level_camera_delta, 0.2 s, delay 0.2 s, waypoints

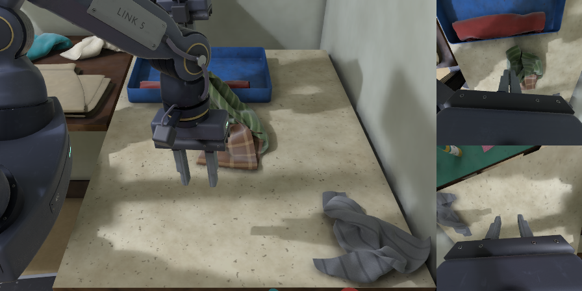R -31 480 570, 10 99 0, -97 10 21, 36. L -62 425 959, 11 99 -1, 98 -11 -19, 3. Base. Camera 611, 0 59 81, 100 0 0

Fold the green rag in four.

R500500500 L482518502500503501499 B500500500
